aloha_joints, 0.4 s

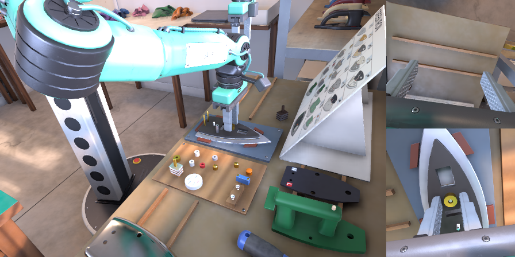R joints 50 44 -85 101 57 -74 -96, 491 -212 844, -1 0 -100, -39 -92 0, 26. L joints 82 23 -105 102 -101 74 -118, 515 44 987, -1 0 -100, 33 94 0, 91. Torso joints 802. Base. Camera 528 -794 1254, -20 79 -58, 98 17 -11
[1.429, 0.409, -1.833, 1.783, -1.768, 1.294, -2.057, 0.83, 0.873, 0.762, -1.486, 1.766, 0.987, -1.290, -1.674, 0.24, 0.802, 0.000, 0.000, 0.000]

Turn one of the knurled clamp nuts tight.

[1.429, 0.409, -1.833, 1.783, -1.768, 1.294, -2.057, 0.83, 0.955, 0.766, -1.597, 1.768, 1.023, -1.237, -2.362, 0.24, 0.802, 0.000, 0.000, 0.000]
